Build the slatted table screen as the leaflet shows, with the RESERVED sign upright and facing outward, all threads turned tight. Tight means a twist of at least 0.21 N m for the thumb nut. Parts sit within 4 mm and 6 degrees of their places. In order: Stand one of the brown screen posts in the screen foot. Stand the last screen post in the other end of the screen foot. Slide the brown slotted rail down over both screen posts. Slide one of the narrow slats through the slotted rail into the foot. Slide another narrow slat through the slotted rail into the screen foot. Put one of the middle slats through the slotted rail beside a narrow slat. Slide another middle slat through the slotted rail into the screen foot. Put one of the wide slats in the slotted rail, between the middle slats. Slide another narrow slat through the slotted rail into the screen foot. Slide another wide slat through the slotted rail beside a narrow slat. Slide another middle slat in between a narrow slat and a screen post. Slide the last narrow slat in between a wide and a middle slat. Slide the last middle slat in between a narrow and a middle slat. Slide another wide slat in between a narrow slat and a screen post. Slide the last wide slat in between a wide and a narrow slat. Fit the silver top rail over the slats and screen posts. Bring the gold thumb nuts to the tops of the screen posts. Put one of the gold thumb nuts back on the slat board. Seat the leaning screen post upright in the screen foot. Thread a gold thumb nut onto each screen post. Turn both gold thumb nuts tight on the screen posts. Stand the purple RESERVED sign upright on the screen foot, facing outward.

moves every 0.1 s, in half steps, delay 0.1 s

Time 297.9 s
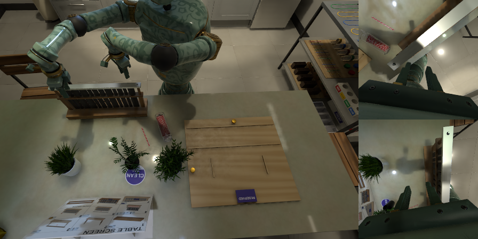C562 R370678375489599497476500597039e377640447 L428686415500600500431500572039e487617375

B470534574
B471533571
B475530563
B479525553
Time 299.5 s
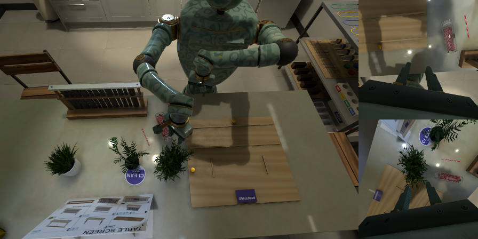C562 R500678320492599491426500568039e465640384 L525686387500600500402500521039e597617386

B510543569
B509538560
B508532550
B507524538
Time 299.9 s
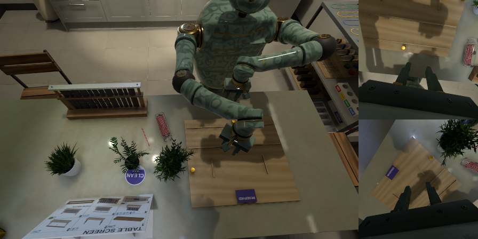C562 R551678311493599490414500551039e504640366 L563686380500600500400500501039e633617394

B504514523
hold
hold
hold
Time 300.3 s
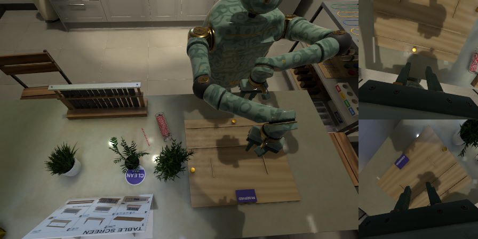C562 R571678310494599489410500545039e519640361 L577686380499600500400499493039e646617399

hold
hold
hold
hold
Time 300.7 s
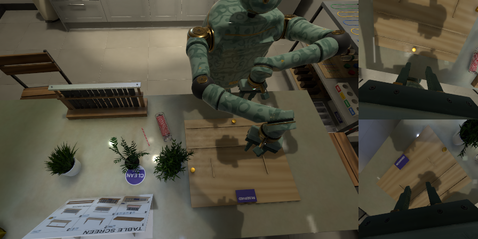C562 R570678310494599489411500545039e519640361 L577686380500600500400500493039e645617399

R494506500498514499500 L500518503
R489514501498532499500 L503542503
R476526501497556497500 L505576504
R466536500494578498500 L503604505
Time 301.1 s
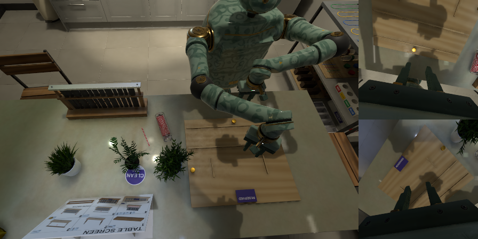C562 R569680310494599489416501554039e517641361 L577690380500600500400500494039e645620398

R459544499493592496500 L505622507500498500500
R459544499493598496500 L506628508
R460544500490598497500 L506626508
R460544500488598495500 L505616507
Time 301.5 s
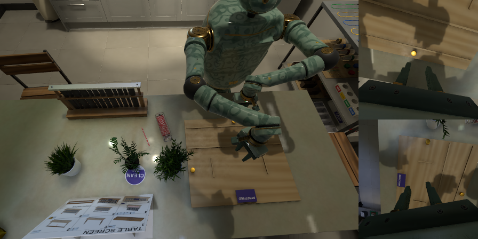C562 R561689309489599489466507594039e511642361 L578715381500600501400501492039e644635394

R457546501487598494500 L503592505
R459544499485596496500 L503560503
R460544500484598497500 L502530501
R460544500483600496500
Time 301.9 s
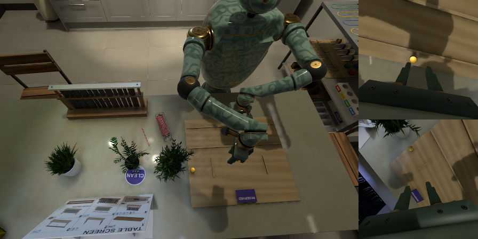C562 R552698309483598488536517592039e505643362 L579735382500600501400500492039e643648392

R457546501481598494500
R459544499480596493500
R460544500478596495500
R460544500475596495500
